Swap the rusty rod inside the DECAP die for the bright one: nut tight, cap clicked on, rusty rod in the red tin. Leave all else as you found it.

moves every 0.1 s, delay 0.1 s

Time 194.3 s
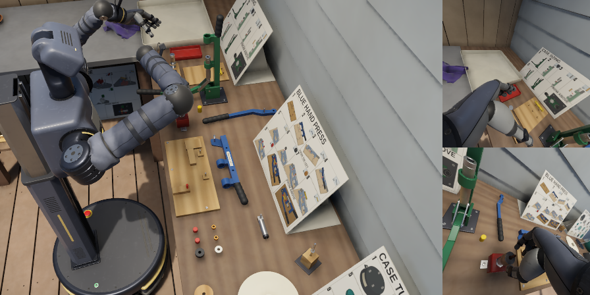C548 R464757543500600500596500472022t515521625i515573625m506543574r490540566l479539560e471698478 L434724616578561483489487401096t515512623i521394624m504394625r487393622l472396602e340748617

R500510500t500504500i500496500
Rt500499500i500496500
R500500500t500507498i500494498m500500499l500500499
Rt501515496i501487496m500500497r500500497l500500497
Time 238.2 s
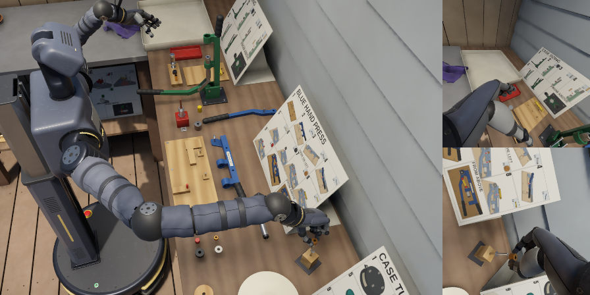C548 R571752393529589465577500564005t515532624i516559625m507545563r490542556l478541551e462708380 L434724615578561483489487401096t515512623i521394624m504394625r487393622l472396602e340748617

R504504502
R502507501
R501508500
R501507500
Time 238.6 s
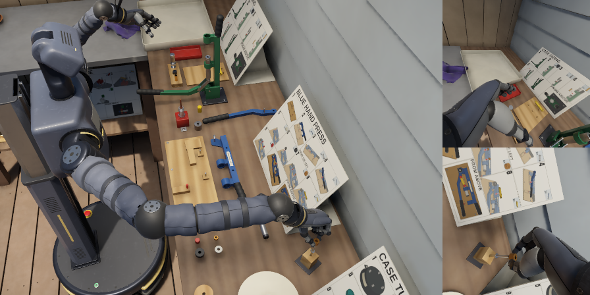C548 R573754394529589465577500564005t515532624i516559625m507545563r490542556l478541551e463709382 L434724615577561483489487401096t515512623i521394624m504394625r487393622l472396602e340748617

R500506501
R500504501
Rt502511497i501492498r499501500
hold
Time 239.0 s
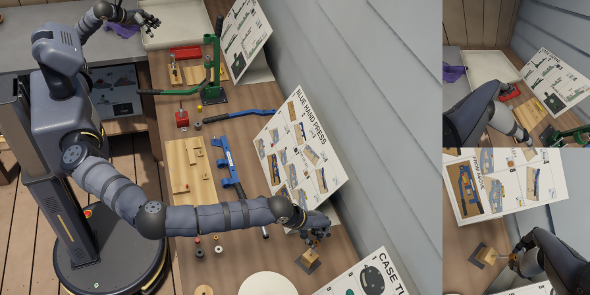C548 R573757394529589465577500564005t515532624i516559625m507545563r490542556l478541551e464709382 L434724615577561483489487401096t515512623i521394624m504394625r487393622l472396602e340748617

hold
Ri501490497
R500504500
R499513500
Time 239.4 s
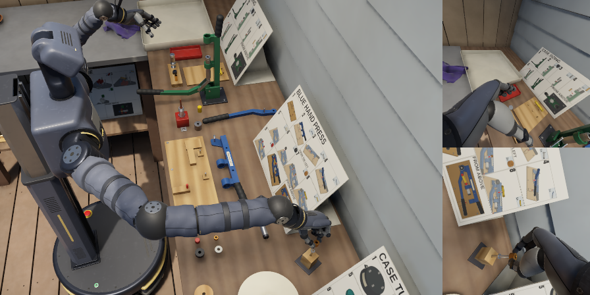C548 R573757394529589465577500564004t516533624i516560626m507545563r489543556l478541551e464710382 L434724615577561483489487401096t515512623i521394624m504394625r487393622l472396602e340748617

R499520499e500504499
R500520499e500504500
R500515500t500505499i501495499e500504500
R500508500t499500500i500499500e500503500
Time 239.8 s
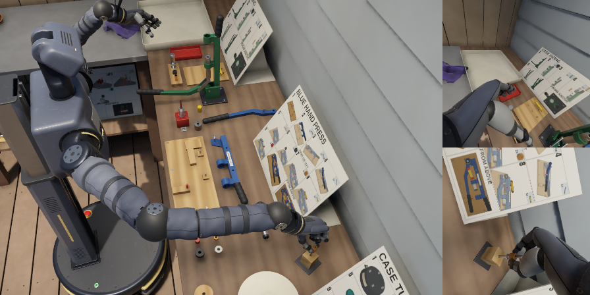C548 R573764394529589465577500564004t516533624i516560626m507545563r489543556l478541551e464711382 L434724615577561483489487401096t515512623i521394624m504394625r487393622l472396602e340748617

Rt500498500i500501500
Rt500497500i499503500
Rt501497500i500504500
Rt500495500i500506500m500500502r500499502l500500501
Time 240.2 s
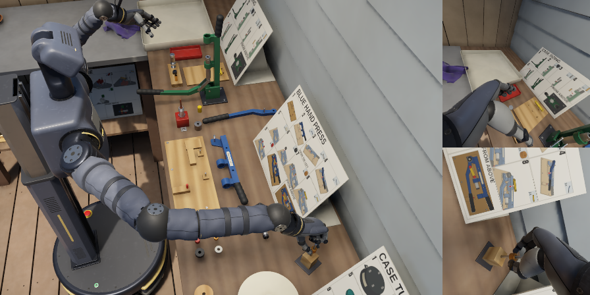C548 R573765394529589465577500564008t516531624i515563626m507545563r489543556l478541551e464712382 L434724615578561483489487401096t515512623i521394624m504394625r487393622l472396602e340748617

Rm500497504r500500504l500499504
Rt499497500m500499507r500499504l500499503
Rm500500506r501497504l501498505
Rm499502505r501498504l501500503
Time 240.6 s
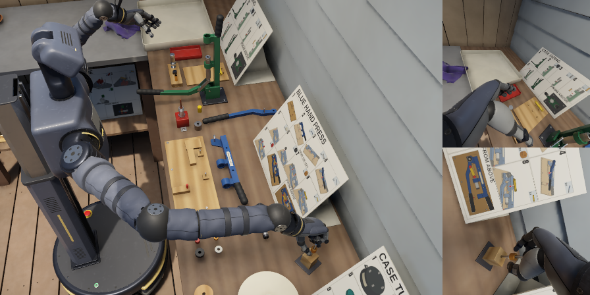C548 R573766394529589465577500564014t515526624i515568626m507543568r490542560l478540555e464712382 L434724615578561483489487401096t515512623i521394624m504394625r487393622l472396602e340748617

Rm499501504r500498503l500500503 Li498500500m500512501r500507501l500501501
Rm500500502r500500502l500500502 Li496500500m500543488r500533498l502518507
Rm500500502r500500502 Li495500500m502558464r502561474l505549500
Lm502541455r502553453l507561474
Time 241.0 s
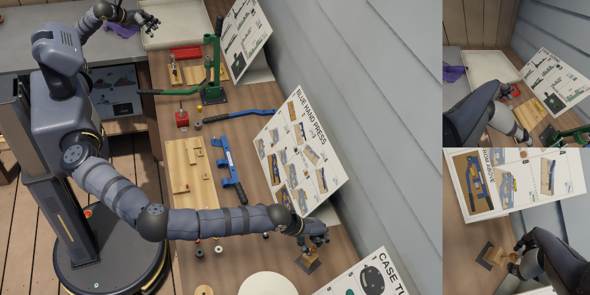C548 R573766394529589465577500564015t515526624i515568626m506544573r490540564l478540558e464712382 L434724615578561483489487401086t515512623i518395624m504427619r487418621l473409608e340748617

Rr500501502l501500501 Li498500500m502517467r504527453l505541452
Rm500500501 Ll503514463
Lm500502493r500501492l500500484
Lr500500498l500499496
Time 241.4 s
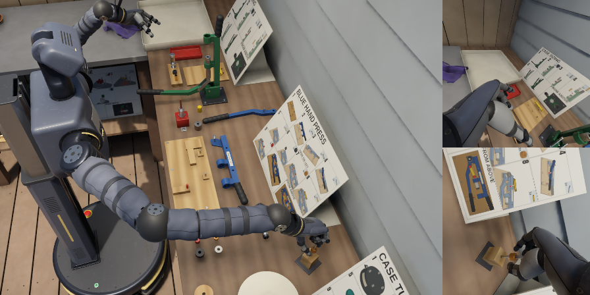C548 R573766394529589465577500564015t515526624i515568626m506544574r490540566l479539560e464712382 L434724615577561483489487401072t515512623i515395624m506456578r490460570l479462564e340748617

R500496500 L502502495502505500500t500493501i500507501r500499496l500499496
R500487500 L506505486506514500500t500488502i500511502
R499478501 L511509476510523501500t500487501i500513501r500500498
R499474501499500499500 L514511470513529501500t500488500i500513500
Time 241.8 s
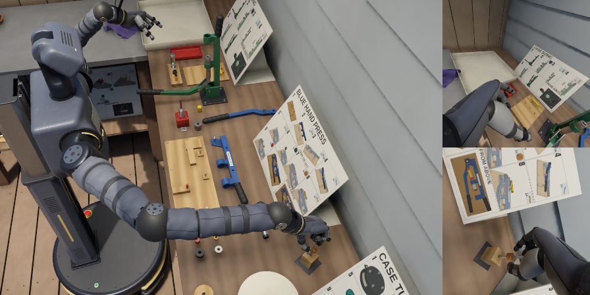C548 R573762394529589465577500564015t515526624i515568626m506544574r490541566l479540560e464711382 L436726611574563476476493403058t515503625i515404625m506457574r490459566l478461559e339750617

R500478500t500504500i500495499 L515512467514532501500t500490500i500511500
R500487499498499498500 L516512465514534501500t500489500i500512500
R500494499t500501500i500498499 L517512465514534501500t500488500i500512500
R500497500498500499500t500504499i500495499m500500499r500500499l500500499 L517512465514534501500t500490500i500512500
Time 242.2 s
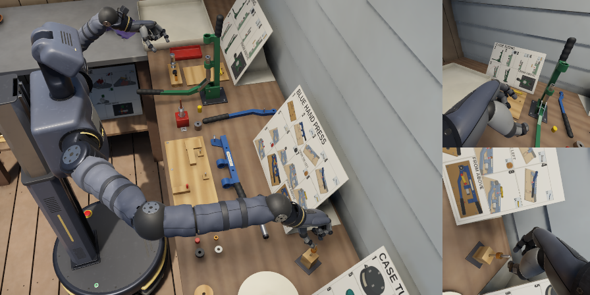C548 R573754394532587463576500565010t515529624i516564625m506544574r490541566l479540560e463709381 L442731596556571458433510426036t515489625i515420626m506457574r490460566l478461559e340753616

R500498500t499500500i500501500m500500501l500499500 L517512464514534500500t500491500i500512500e504474510
Rt500504499i500497499m500500499l500500499 L517511464514534500500t500491500i500511500
Rt501507498i501493498m500500497r500500497l500500497 L516511463514533501500t500490500i500506500
R500500499t501509498i501491498l501500497 L516511463514533501500t500496499i500506499
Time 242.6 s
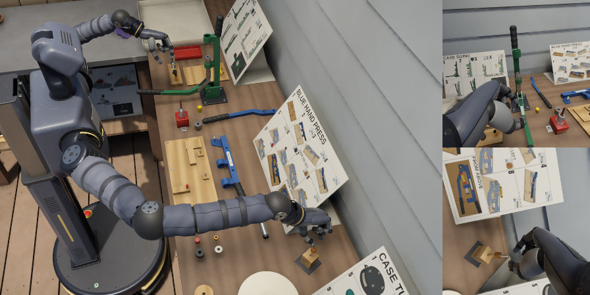C548 R573753394532587462576500565006t515532623i516562624m506544574r490540565l479539559e463708381 L449737580532582452406520471016t515477625i516434626m506457574r490460566l478461559e342742620

Rm500500497r500500497l501500497 L516512464514534501500t501480494i503521493m500499498r500500498l501500499
Rt499495502i499506502m500500503r500500503l500500503 L516512466514533501500t500497499i500504499m500499500r500500499l501500500e536411498
Rt499492503i498508503m500500502r500500502l500500502e499498500 L517511466514532501500t501485495i502512495m500500499r500500498l500500499e550432493
Rt499493502i499507502m500500502r500500502 L517512463513533501500t499506502i498489503m500500501r500500501l500500501
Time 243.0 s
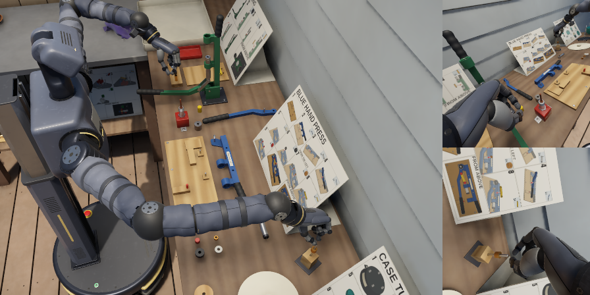C548 R573753394532587462576500565001t515535623i516559624m506543572r491540564l479539558e463708381 L455742565508592462405518524000t516465622i517446623m506456573r490460565l479461559e353705623

R500500501m500500501r500500501l500500501 L517512462513533500500t499506503
L516512463513533500500
Rm500500501 L513510466512529501500t500503501i499496501
L509508474508522501500
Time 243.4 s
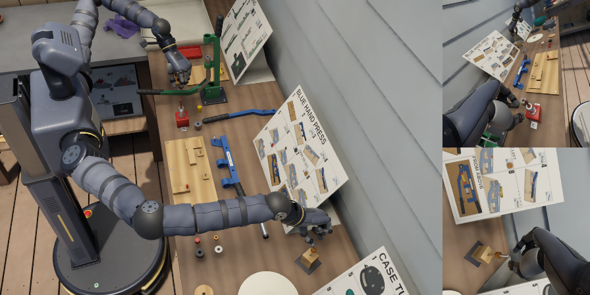C548 R573753394532587462576500565008t515531624i516563625m506544574r491540566l479539559e463708381 L461747552493598479424508564007t515469624i516438625m506456574r490460566l479461560e379689618

L505505484505514500500
L502502492503508499500
L501501496501504500500
hold
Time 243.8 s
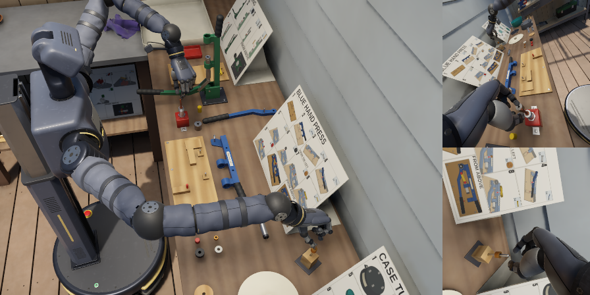C548 R573753394532587462576500565008t515530624i516563625m506544574r491540566l479539559e462708381 L464750544489599492442500582008t515469624i515437625m506456574r490460566l479461560e393686613

L500501499500500500500
hold
hold
hold
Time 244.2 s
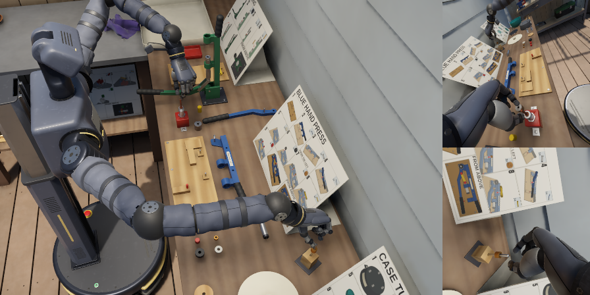C548 R573753394532587462576500565008t515530624i516563625m506544574r491540566l479539559e462708381 L464750544489599492443500582008t515469624i515437625m506456574r490460566l479461560e394686613

L501507500
L502515500
L501518500
L500517500t500496500i500503500
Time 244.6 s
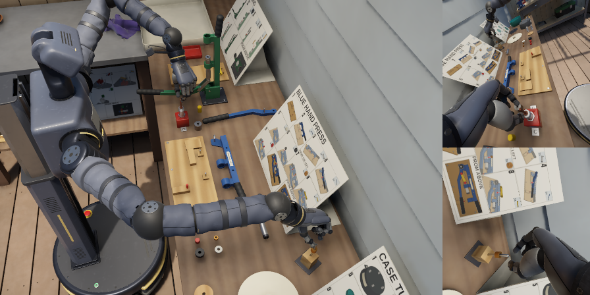C548 R573753394532587462576500565008t515530624i516563625m506544574r491540566l479539559e463708381 L464754544488599492443500582008t515469624i515437625m506456574r490460566l479461560e395687613

L500515500t500495500i500504500
L500513500t500495500i500504500
L500508500t500496500i501505500
Lt500496500i501504500
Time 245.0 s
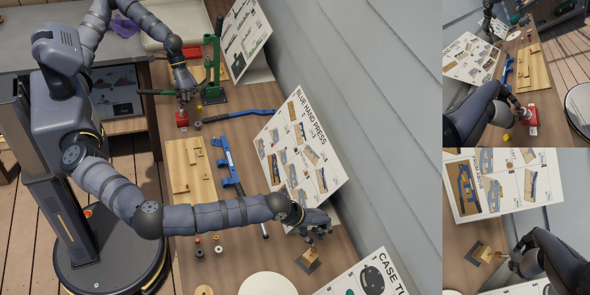C548 R573753394532587462576500565008t515530624i516563625m506544574r491540566l479539559e463708381 L464760544488599492443500582000t515464624i516441625m506456574r490460566l479461560e397689613

Lt500496500i501505500
Li500501500
L499498500t500496498i500504498l500500499
L500487500t501493497i501507497m500500497r500500497l500500497
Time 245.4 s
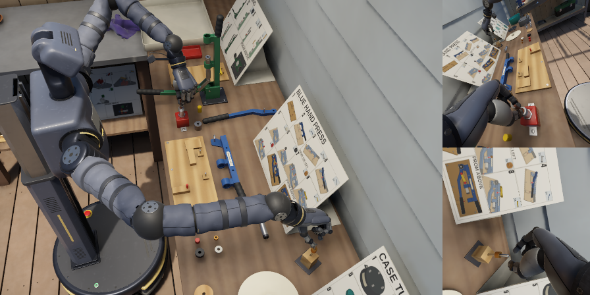C548 R573753394532587462576500565008t515530624i516563625m506544574r491540566l479539559e463708381 L464760544489599492443500582000t515462625i516444626m506456574r490460566l479461560e397690613

L500474500l501500497
L500464500i501507498m500500497r500500497
L499459500m500500497r500500497l501499498
L499457501501501499500m500500497l500500498
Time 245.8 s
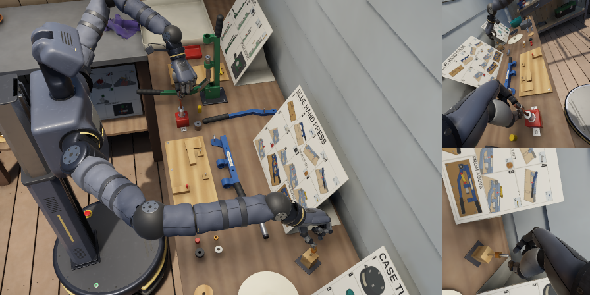C548 R573753394532587462576500565008t515530624i516563625m506544574r491540566l479539559e463708381 L464748544489599492442500582000t515461624i516445625m506456571r490460563l479461556e394687613

L500456503502502498500m500500497r500500497l500500498
L499458508502502497500m500500497l500499498
L499460514502502496500
L499464525502502495500m500500497r500499498l500499499
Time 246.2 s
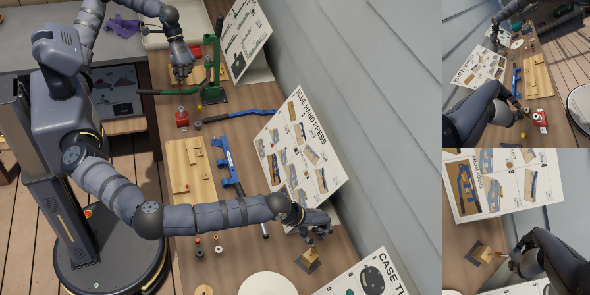C548 R573753394532587462576500565008t515530624i516563625m506544574r491540566l479539559e463708381 L464732545492599494444500583000t515462624i516445625m506456567r490460560l479460554e390681612

L499470537503503494500
L499480548503503494500
L499489556503503495500r499499499l500499499
L499496560503502495500
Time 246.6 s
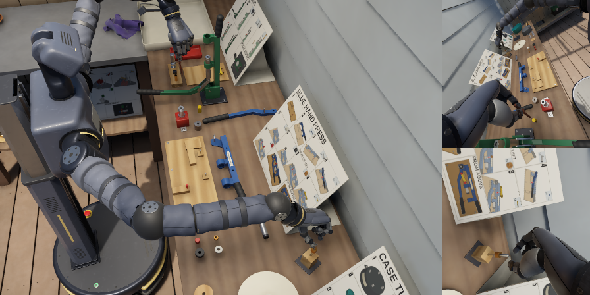C548 R573753394532587462576500565008t515530624i516563625m506544574r491540566l479539559e463708381 L464718564501600498448502585000t515462624i516445625m506456565r490459558l478459553e382683615

L498499561503502495500
L498500561503502495500
L499501561503503495500
L499501561504503496500
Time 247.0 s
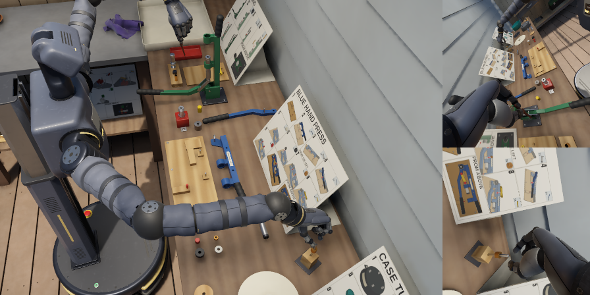C548 R573753394532587462576500565008t515530624i516563625m506544574r491540566l479539559e463708381 L463718590510600502451503587000t515462624i516445625m506456565r490458557l478458552e375690619

L499500561504502496500
L499500560503502495500
L499501560503502495500
L499504561504502495500
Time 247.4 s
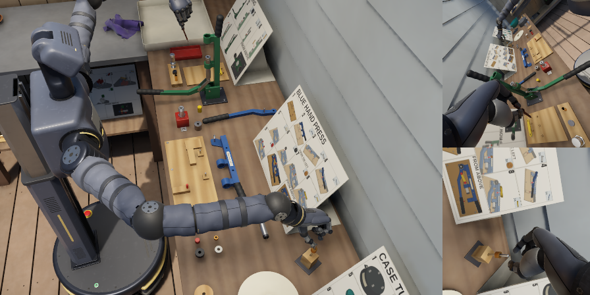C548 R573753394532587462576500565008t515530624i516563625m506544574r491540566l479539559e462708381 L462718617517598505454503589000t515462624i516445625m506456565r490458557l478458552e374694621

L500508560504503495500
L500514558504503494500
L500522555504503493500
L499532550504503493500
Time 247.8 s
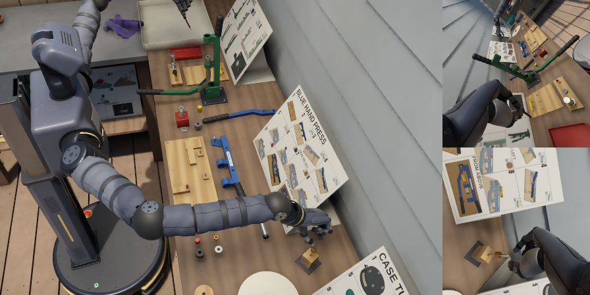C548 R573753394532587462576500565008t515530624i516563625m506544574r491540566l479539559e462708381 L462722643526596509458503591000t515462624i516445625m506456565r490458557l478458552e380696621

L499541543504503493500
L499549534505503493500
L500553525505503494500
L499551516504502495500
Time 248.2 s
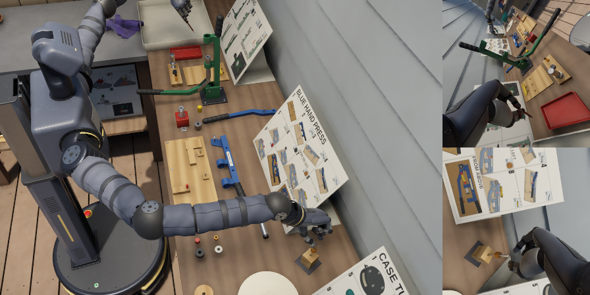C548 R573753394532587462576500565008t515530624i516563625m506544574r491540566l479539559e462708381 L462741660536592513463501593000t515462624i516445625m506456565r490458557l478458552e386704622

L499545509503502495500
L499533504
L499521501501500498500
L500511499
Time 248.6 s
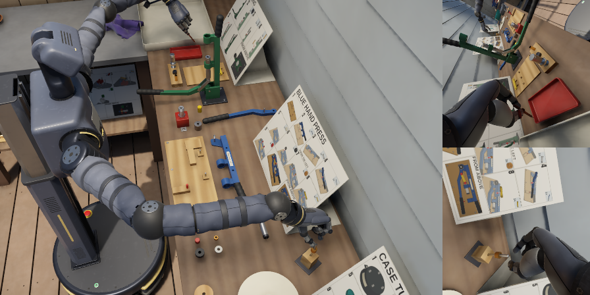C548 R573753394532587462576500565008t515530624i516563625m506544574r491540566l479539559e462708381 L461758664541590515465500594000t515462624i516445625m506456565r490458557l478458552e384710624

L500506500500500499500
L500503500
hold
hold
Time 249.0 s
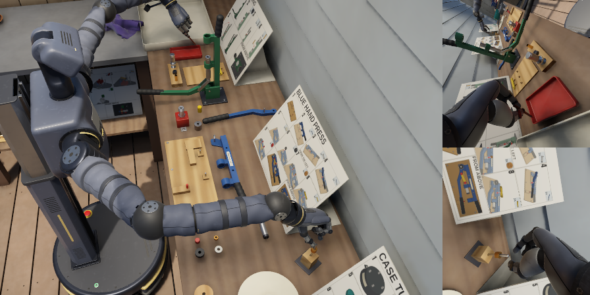C548 R573753394532587462576500565008t515530624i516563625m506544574r491540566l479539559e462708381 L461761664543589516465500594000t515462624i516445625m506456565r490458557l478458552e384710624

hold
L498509496501500497500
L494518492503500493500e471502506
L486521492505500486500e452509507
